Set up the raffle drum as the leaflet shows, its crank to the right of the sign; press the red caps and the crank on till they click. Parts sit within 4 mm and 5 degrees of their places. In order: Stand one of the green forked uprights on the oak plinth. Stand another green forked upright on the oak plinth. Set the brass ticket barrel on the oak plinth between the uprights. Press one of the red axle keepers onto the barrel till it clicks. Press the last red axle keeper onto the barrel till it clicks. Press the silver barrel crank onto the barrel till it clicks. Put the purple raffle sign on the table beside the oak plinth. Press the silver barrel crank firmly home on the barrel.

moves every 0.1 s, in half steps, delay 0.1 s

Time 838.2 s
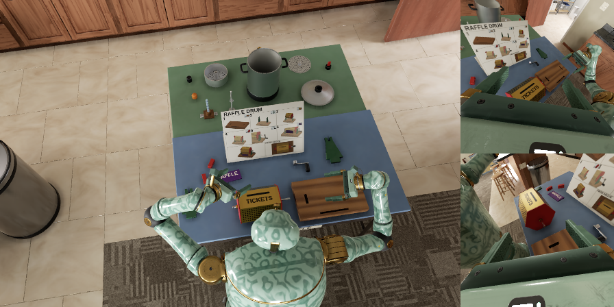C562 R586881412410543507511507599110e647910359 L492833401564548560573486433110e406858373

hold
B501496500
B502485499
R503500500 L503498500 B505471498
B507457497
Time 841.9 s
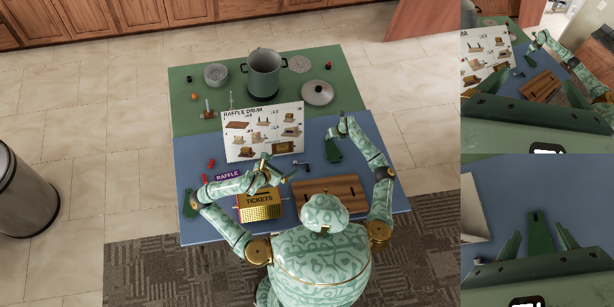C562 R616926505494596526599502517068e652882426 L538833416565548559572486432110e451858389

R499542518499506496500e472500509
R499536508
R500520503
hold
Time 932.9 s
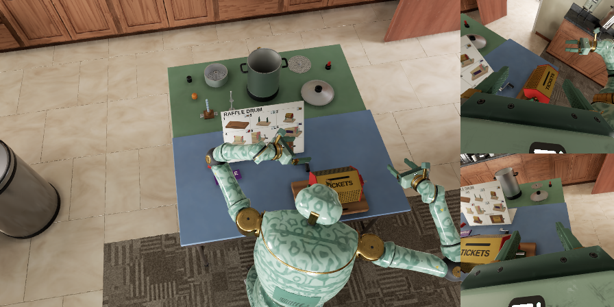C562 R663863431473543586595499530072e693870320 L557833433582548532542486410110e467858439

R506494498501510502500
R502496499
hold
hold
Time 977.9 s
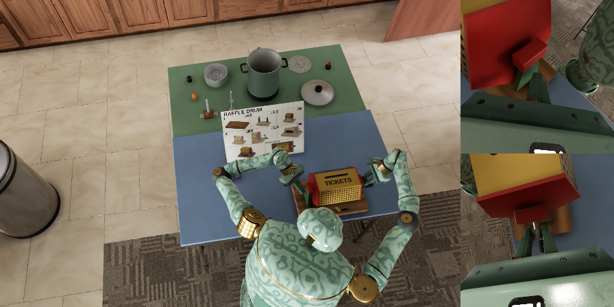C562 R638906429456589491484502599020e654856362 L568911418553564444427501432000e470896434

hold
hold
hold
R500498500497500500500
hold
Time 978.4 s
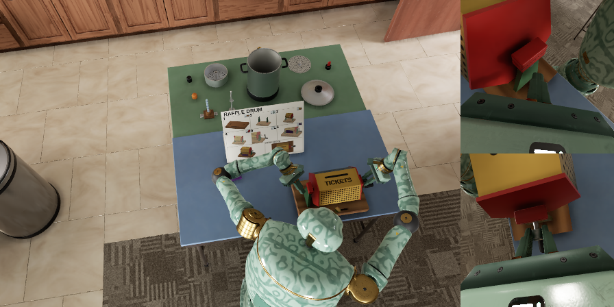C562 R638906429456589491484503599020e653856363 L568911418553564444427501432000e470896434

R499498498500500500500
R499498498
hold
hold
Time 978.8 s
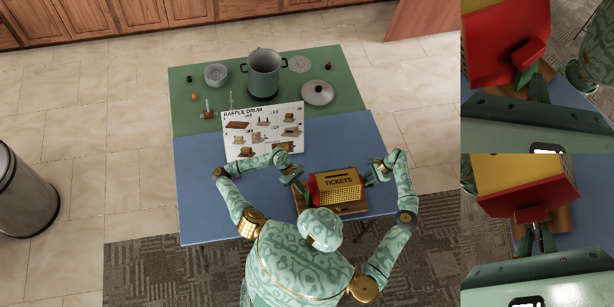C562 R638906429456589491484503599020e654856363 L568911418553564444427501432000e470896434

R497498500500500500524
hold
R500498500
hold
R502496499 L497498500
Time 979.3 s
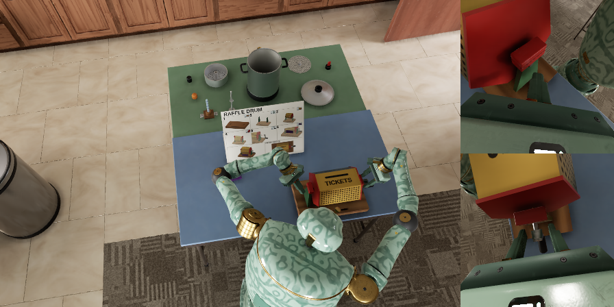C562 R638906429456589491484503599044e653856363 L568911418553564444427501432000e470896434

R512480499 L483490497
R523460498 L466484495
R527448483 L448484501500494500500
R528448464500504500500 L436490508501488502540
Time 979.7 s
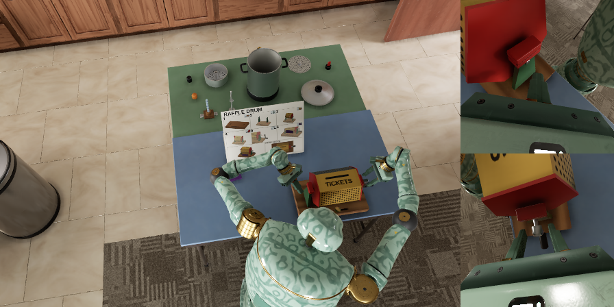C562 R642901429456589491484503599044e653853362 L563909417553564444427501431000e463892431

R528464450502516503500 L426502517500480503540
R526484444506530505500 L417512529500474503540
R524500442508542507500 L411516534500470503540
R524508445509550508500 L406516537501468504539
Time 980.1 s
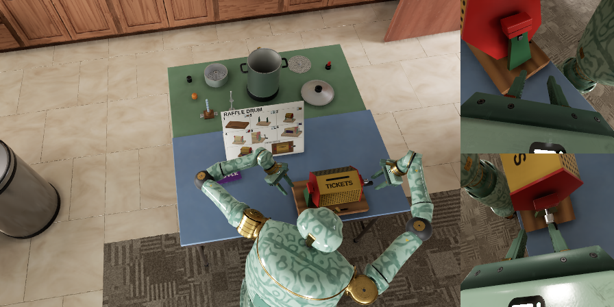C562 R647895419453588500500500600044e669850344 L547910422561564454439500420058e443876418

R525510447510554510500 L404518538502468503500
R528510447510554510500e550520379 L404518538502468503500
R530510446510554510500e538524383 L404518538501466504500
R530510446509554508500e527528385 L403518540501466504500
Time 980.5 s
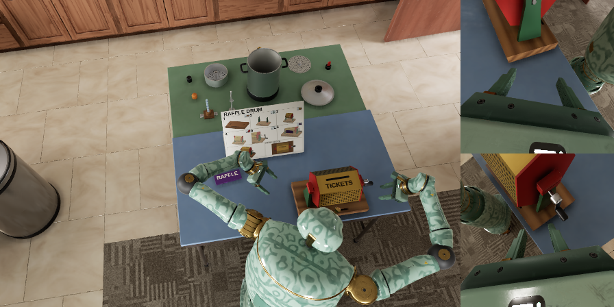C562 R654898406453584529543493590044e680856318 L524915432570566472463500407082e436850402

R530510446509554508500e517528388 L403520540501468504500
R530510446510554510500e507526388 L404520538500468503500
R531510445510554510500 L401518538500466503500
R533510443507554510500 L403518537501468504500
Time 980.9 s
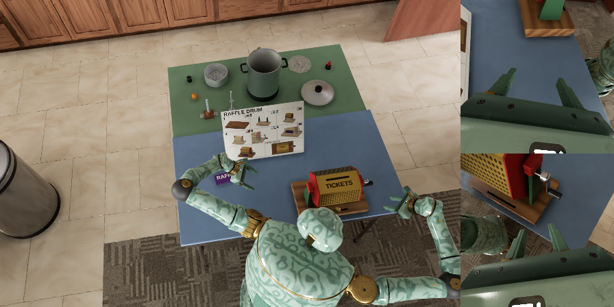C562 R661900395464578552575492565044e682862295 L504919440573568490487499401082e433843392

R533510443507554510500 L409518538501470504500
R532510446509552508500 L415518536501470504500
R532510449509548508500 L421516531501472504500
R530508450509546508500 L426514527500476503500
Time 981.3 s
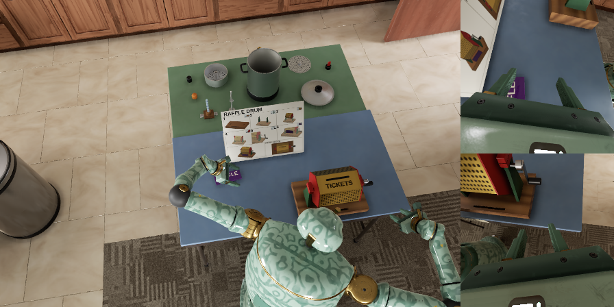C562 R667902385480573565593494536044e678867275 L487923447572569504507499400082e432842386

R527508455508542507500 L435514526501478502500
R523506461505536506500 L445514523501480502500
R521506467504530505500 L464520519501486502500
R519506471504526505500 L485528513500490503500
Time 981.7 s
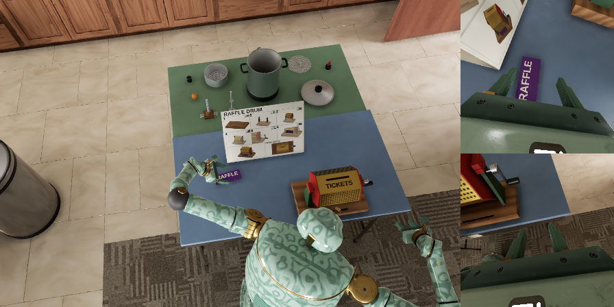C562 R673903375498568573600498505044e672871263 L474926453570570516523500403082e431844385

R515504477505522504500 L502530509
R512502479504518502500 L509526506
R506502488501510502500 L510514503
R502500496
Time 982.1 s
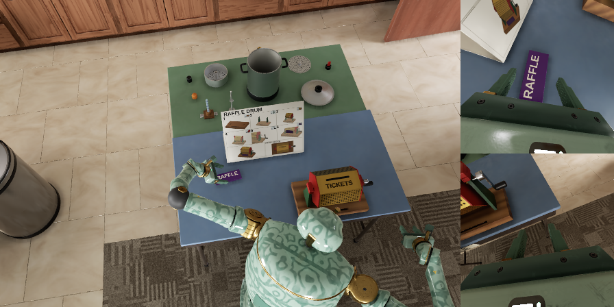C562 R676904371506567574600500493044e669872258 L474932454568571518525500403082e431847388

hold
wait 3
R500500500
R503502500
hold
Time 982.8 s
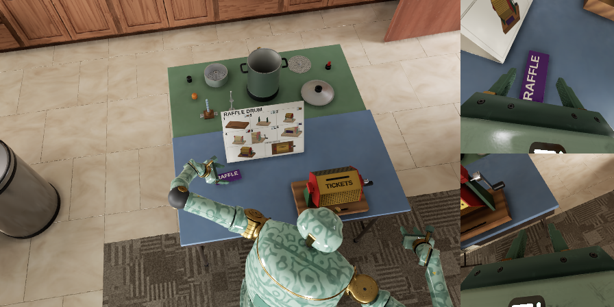C562 R676904371506567574600500492044e669872258 L475932454568571518525500403082e431847388

hold
hold
L507514502
L514530505502500499500
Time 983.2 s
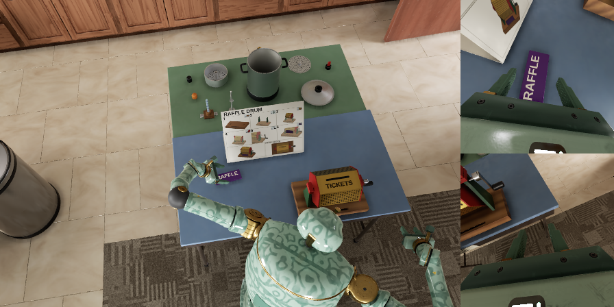C562 R676905371506567574600500492044e669872258 L475933454568571518525500403082e431847389

L516536505
L515532504
L512524503
L510518503
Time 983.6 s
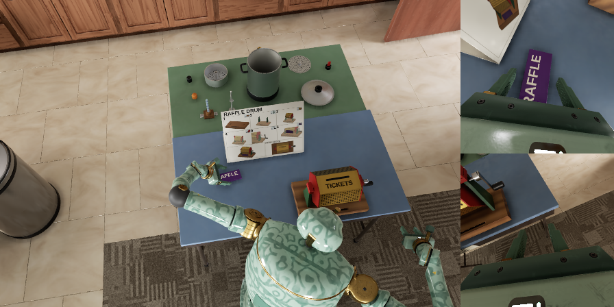C562 R676905371506567574600500492044e669872258 L479940456569570518525500403082e431852392

L506510501
hold
hold
L502504499500500500460
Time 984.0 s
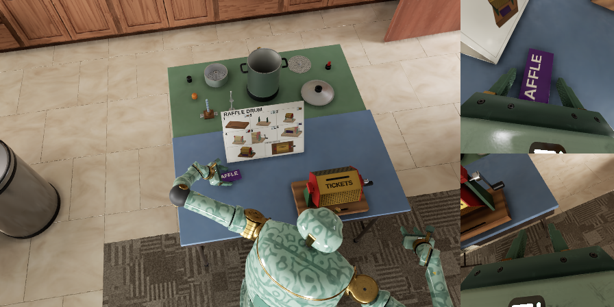C562 R676905371506567574600500492044e669872258 L479940456569570518525500403082e431853393

L502504499500500500460
L501504502501500502460
L503504500501500502490
L503500500503500500490
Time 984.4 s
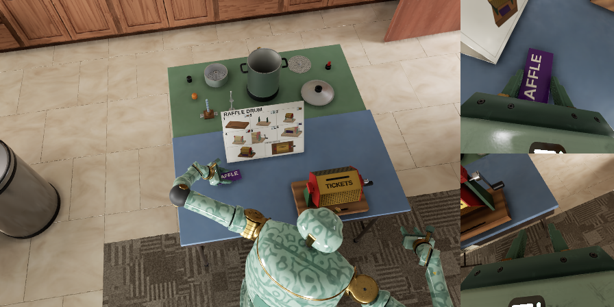C562 R676905371506567574600500492044e669872258 L479940456569570517525500403055e431853393

L503484500503500500490
L501466502
L499448498500500500500
L499444498
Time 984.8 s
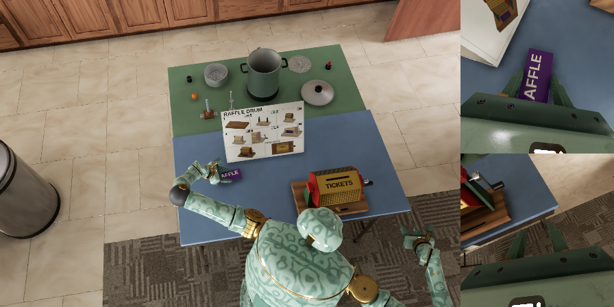C562 R676905371506567574600500492044e669872258 L479936456569570518525501403055e431849390

L500464500
L500486500
hold
hold
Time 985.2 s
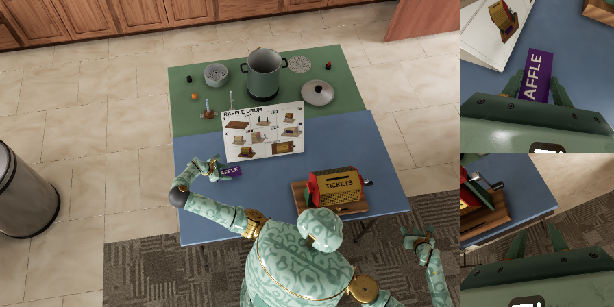C562 R676905371506567574600500492044e669872258 L479930456569570518525501403055e431846389

R487488512499496506492 L522494503504504499500
R471478529498490511500 L548488507507508500500
R459470542497484517500 L570482513512512499500
R452464550498482521500 L582478517513514498500
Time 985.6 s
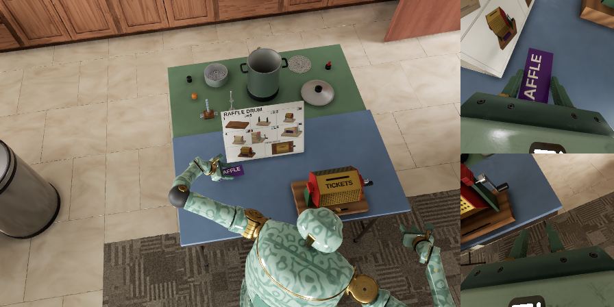C562 R672902375498568574600505497036e673870264 L486928457570570518521504402055e432847391

R441456558498478524500 L599472519516518498500
R434450566497476527500 L611470522518520497500
R431446571497474530500e531466586 L618468522519520496500
R429444572498472531500e524464597 L620468521519520496500
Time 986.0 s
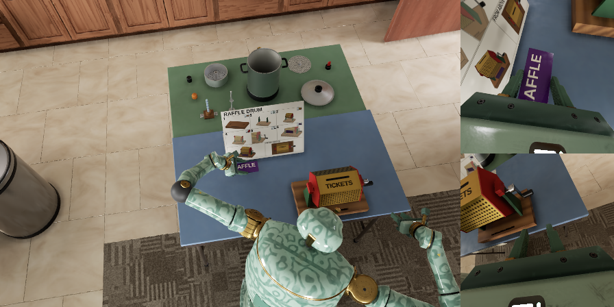C562 R660892388474567570596524513036e680865281 L507922461573566516508515401055e434851400

R429442572498472531500e518468599 L619466519520522497500
R429442572498472531500 L617464518520522497500
R429442572498474531500 L612456510519520496500
R429442569498474531500 L602446500519520496500
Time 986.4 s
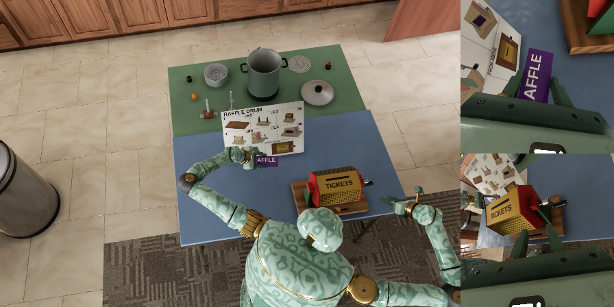C562 R643879405443558558582548533036e682859303 L535914465577563513491531405055e439862412

R428440568500474530500e497500560 L592432489519520496500e528598541
R431440568500474530500 L586420479519520496500
R434442569497472530500 L581410468519520496500
R436446565497474530500 L574408463519518496500
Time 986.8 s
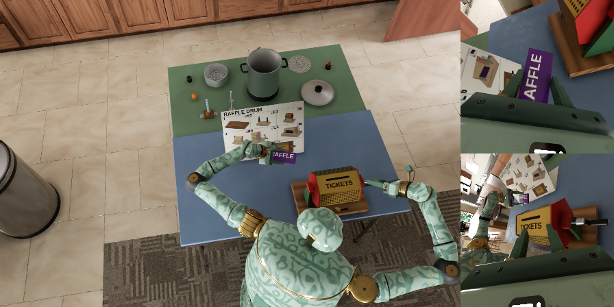C562 R628866420421544543561564546036e679857326 L553898461580559510479544413055e447880421

R441450558499478528500 L570406461518518497500
R448452551501480524500 L569406459518518497500
R453460544500484520500 L566412461518518497500
R454468539499486516500 L558418464515518497500
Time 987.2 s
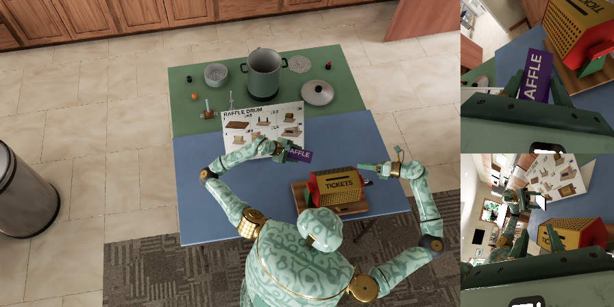C562 R618857430410530531543574553036e670858345 L567881454582557508470554422055e462884433

R454484529498492511500 L551426468513516498500
R457498519499496506500 L546436471512512499500
R464504512 L541444475510510497500
R470504507 L533452478509510496500
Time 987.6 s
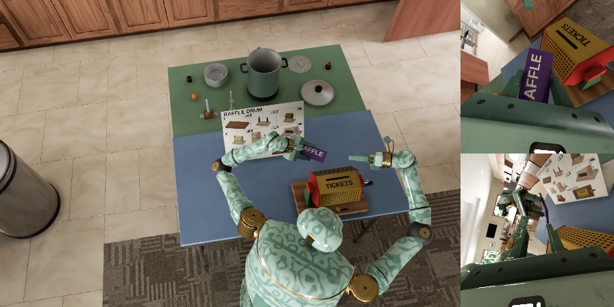C562 R608855436406524525534577554036e664859353 L578865447583556504462562432055e476880440

R482504503 L527462483508508497500
L520470487506506498500
L511482492
R499498498
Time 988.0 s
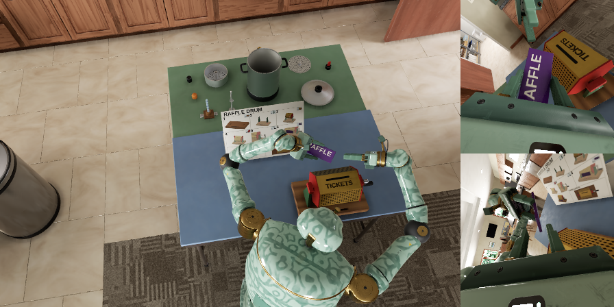C562 R606856437406524525534577554036e664859353 L583859444584554503460566436055e482876443

hold
hold
hold
hold
hold
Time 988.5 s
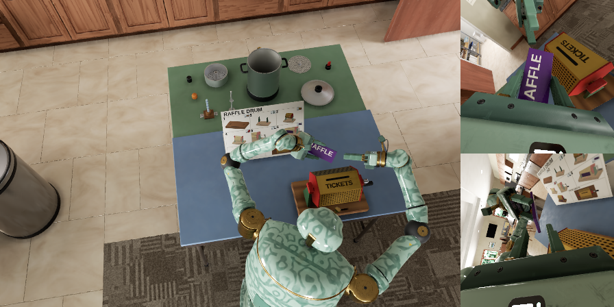C562 R606855437406524525534577554036e664859353 L583859444584554503460566436055e482877443

R500498497
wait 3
R481502504503500500500
R463504510506498501500
R454506512
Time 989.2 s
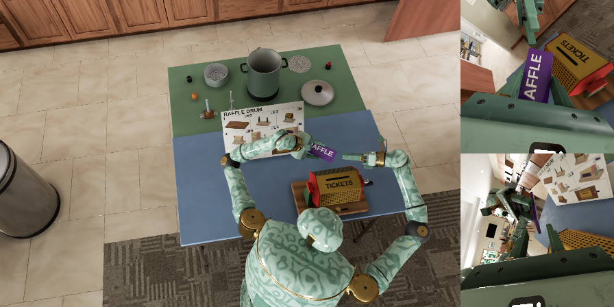C562 R602856438406524525534576556036e663860354 L583859444584554503460566436055e482877443

R458506511503498500500
R466506508
R474504505501500502500e493498508
R484502502
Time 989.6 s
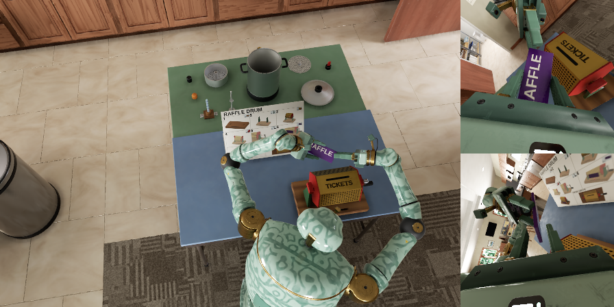C562 R595857440406523525533575557036e660861357 L583859444584554503460566436055e482877443

hold
hold
R502500499500500500464
hold
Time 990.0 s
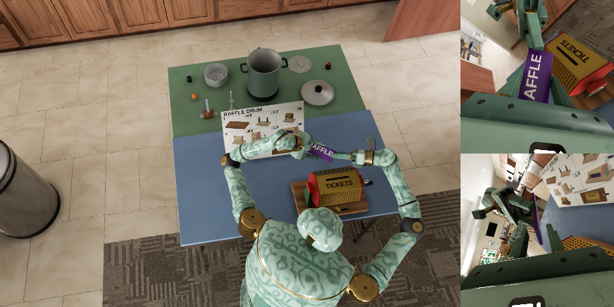C562 R594858440406522525533575557007e660861357 L583859444584554503460566436055e482877443

hold
R499498498
hold
hold
L499498498500500500521
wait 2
